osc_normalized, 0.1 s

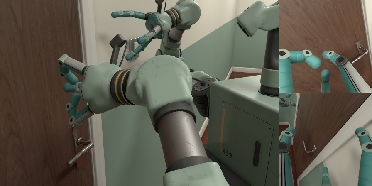R 256 -354 1327, 95 14 -29, 14 -99 -1, 142, tips 0 -82 147, 71 41 147, -71 41 147. L 473 -104 1267, 50 -84 -19, -86 -50 -5, 9, tips 0 0 147, 17 -9 108, -16 -9 109. Camera 524 440 1433, -33 -89 -32, -93 36 -2

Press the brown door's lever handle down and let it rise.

[0.000, 0.000, 0.000, 0.000, 0.000, 0.000, -1.00, 0.000, 0.000, 0.000, 0.000, 0.000, 0.000, 0.000, 0.000, 0.000, -0.019, -0.048, -0.068, 0.106, -0.014, -0.029, 0.87, 0.000, 0.000, 0.000, 0.000, 0.000, 0.000, 0.000, 0.000, 0.000]
